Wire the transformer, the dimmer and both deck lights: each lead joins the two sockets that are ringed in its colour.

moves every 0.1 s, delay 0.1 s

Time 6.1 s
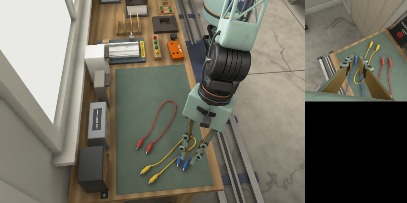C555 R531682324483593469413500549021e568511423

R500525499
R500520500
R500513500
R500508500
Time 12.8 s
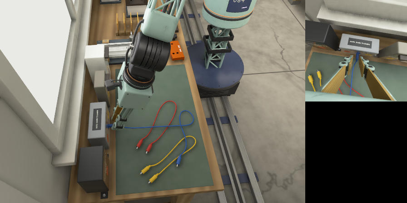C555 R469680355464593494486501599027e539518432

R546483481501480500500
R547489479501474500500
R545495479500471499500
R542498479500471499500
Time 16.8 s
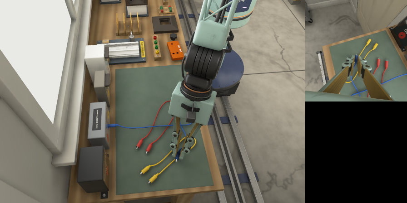C555 R522686332487593465407500536012e559512426

R480476544502511500500
R481485541502512499500
R483490537502512500500
R484493533502512500500
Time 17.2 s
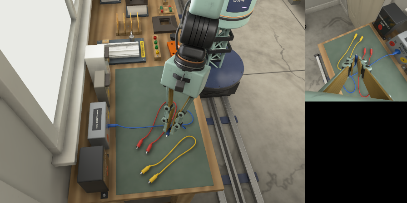C555 R515675350482593467413501550012e556497437

R484494532502512500500
R485494531502511501500
R486497530502511501500
R485498530501512501500
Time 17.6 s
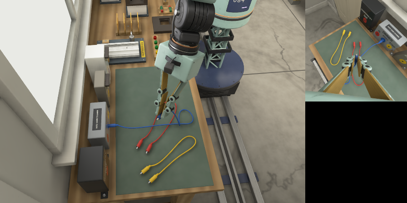C555 R508672364478593471423501563012e554491442

R485498533501513500500
R483499536501514500500
R481501541501515500500
R478502545501517501500
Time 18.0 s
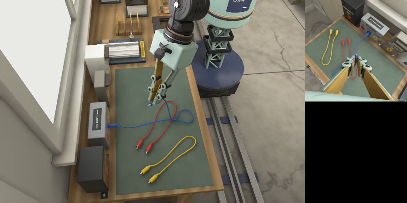C555 R501670377473593476436501577012e551487447

R477503548501518501500
R475505550502519500500
R474508550502518500500
R472511549502517501500
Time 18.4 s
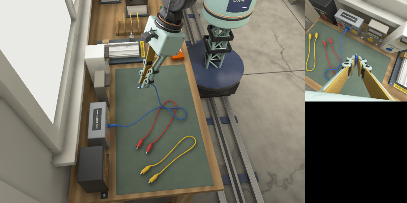C555 R491671397468593483458502591012e544485453

R470513548501516501500
R468517545501515500500
R466519539501513500500
R466520527501509501500
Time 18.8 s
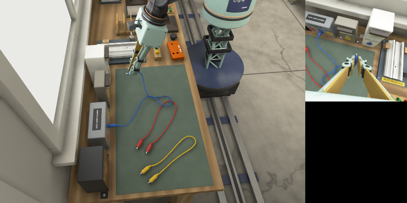C555 R478676417465593491480502598012e533487458

R470517516501505501500
R477511506501503501500
R485505501501501501500
R493501498
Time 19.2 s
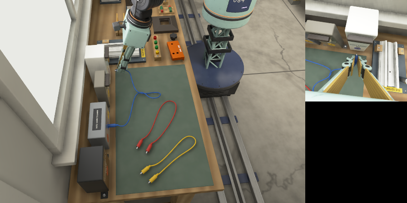C555 R465684426465594496489501599012e522494461

hold
hold
R500500500
hold
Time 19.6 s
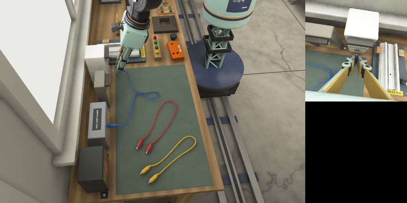C555 R463684425464593496489500599012e522495461

R499500500
R497500500
R495500499500501500500
R493500499
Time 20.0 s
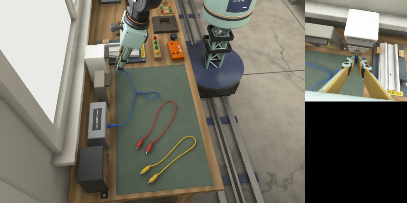C555 R463684425464593496489500599012e522495461

R493500499
R492500499
R492500499
R492500499
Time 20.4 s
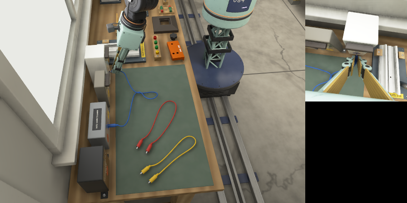C555 R460684425464593496490500600012e520496461

R491499498
R490500498
R489500498
hold
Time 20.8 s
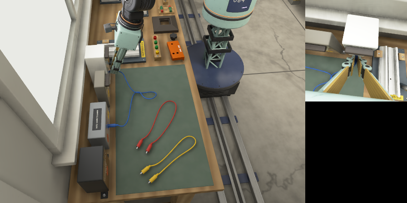C555 R458684425465594496490500600012e519496462

hold
R496499499
R498499499
R499499500
